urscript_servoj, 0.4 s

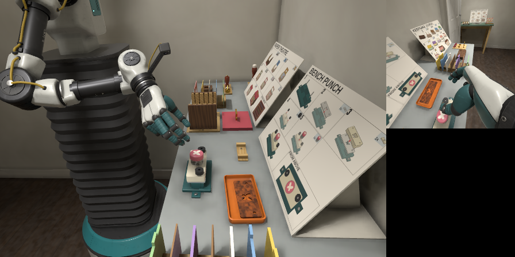R joints -17 38 114 -14 -75 129, 398 -485 182, 64 -5 -76, -8 -100 0, 66, tips 15 6 124, 24 87 126, 6 87 125, -10 40 66, -22 39 59. Torso joints 451. Base. Camera 439 -999 460, -3 88 -47, 100 0 -7
servoj([-0.2919, 0.6680, 1.9923, -0.2390, -1.3111, 2.2533])
rq_move(80)
set_thumb([0.015, 0.006, 0.124])
set_index([0.024, 0.087, 0.126])
set_middle([0.006, 0.087, 0.125])
set_ring([-0.010, 0.040, 0.066])
set_little([-0.022, 0.039, 0.059])
set_torso([0.451])
set_base([0.000, 0.000, 0.0000])

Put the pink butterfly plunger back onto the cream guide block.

servoj([-0.2905, 0.6646, 1.9861, -0.2427, -1.3062, 2.2527])
set_index([0.023, 0.087, 0.125])
set_ring([-0.010, 0.040, 0.065])
set_little([-0.021, 0.039, 0.059])
set_base([0.000, 0.000, -0.0002])
